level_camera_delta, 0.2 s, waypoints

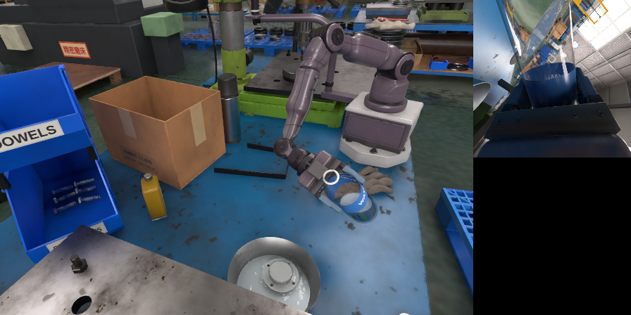R 223 428 452, 67 24 -70, 65 -64 40, 69. Camera 591, -3 57 82, 100 6 0

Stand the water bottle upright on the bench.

R507495504492500513497
